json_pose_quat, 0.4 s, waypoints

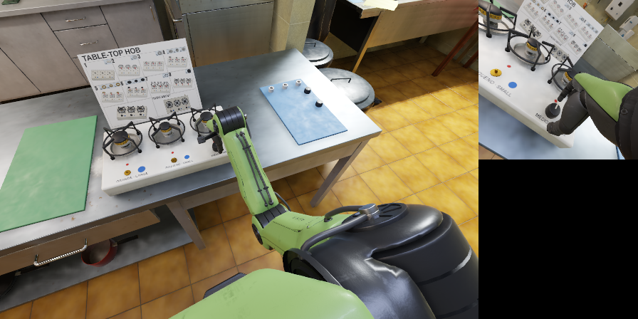R 580 -166 103, 0 0 -100, 100 -4 0, 34, tips 15 13 124, 15 80 126, 7 44 74, -10 40 66. Base. Head -26 54. Camera 116 -32 672, 52 -25 -81, -44 -90 0
{"arm": {"position": [0.580, -0.166, 0.103], "rotation": [0.001, 0.720, 0.693, 0.000], "gripper": 0.034, "thumb": [0.015, 0.013, 0.124], "index": [0.015, 0.080, 0.126], "middle": [0.007, 0.044, 0.074], "ring": [-0.010, 0.040, 0.066]}, "base": [0.000, 0.000, 0.000], "head": [-0.451, 0.951]}

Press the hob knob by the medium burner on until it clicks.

{"arm": {"position": [0.557, -0.165, 0.105], "rotation": [0.000, 0.725, 0.688, -0.002], "thumb": [0.016, 0.013, 0.124], "index": [0.015, 0.081, 0.126], "ring": [-0.010, 0.041, 0.065]}, "base": [-0.001, 0.000, -0.001], "head": [-0.450, 0.951]}
